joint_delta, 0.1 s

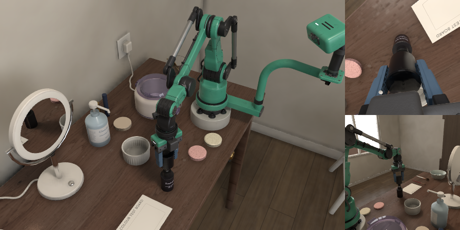R joints -3 20 116 0 90 -62, 349 18 127, 0 0 -100, 91 -42 0, 39. Camera 898 338 831, -66 -37 -65, -49 87 0

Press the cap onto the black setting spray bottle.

R500527554500500500490
